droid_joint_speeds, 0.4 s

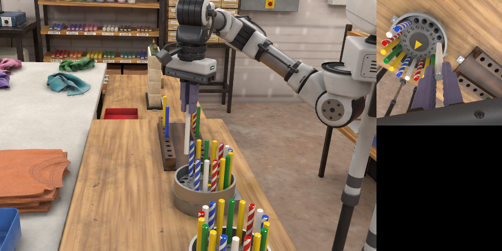R joints 29 113 -70 103 -62 103 13, 623 210 239, 0 -1 -100, 93 -36 1, 10. Torso joints 575. Base. Camera 463 1104 555, 16 -91 -37, -98 -19 4

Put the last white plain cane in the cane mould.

[0.03, -0.14, -0.16, 0.20, -0.16, -0.18, 0.06, 1.00, 0.000, 0.000, 0.000, 0.000]
